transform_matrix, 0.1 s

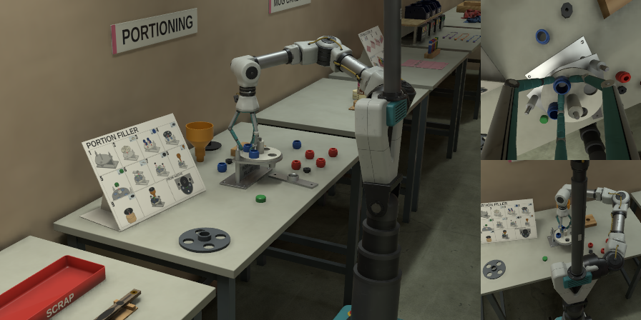R 553 -70 119, 0 -1 -100, -86 -50 0, 36, tips 0 -22 198, 22 14 199, -22 13 199. Base. Camera -580 1940 900, 47 -81 -34, -87 -50 0
matrix: 0.503 -0.864 0.001 0.553 -0.864 -0.503 -0.008 -0.070 0.007 0.003 -1.000 0.119; gripper: 0.036; thumb: 0.000 -0.022 0.198; index: 0.022 0.014 0.199; middle: -0.022 0.013 0.199
base: 0.000 0.000 0.000

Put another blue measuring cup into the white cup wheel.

matrix: 0.503 -0.864 0.001 0.553 -0.864 -0.503 -0.007 -0.070 0.007 0.003 -1.000 0.119; gripper: 0.042; thumb: 0.000 -0.025 0.198; index: 0.025 0.016 0.199; middle: -0.025 0.015 0.199
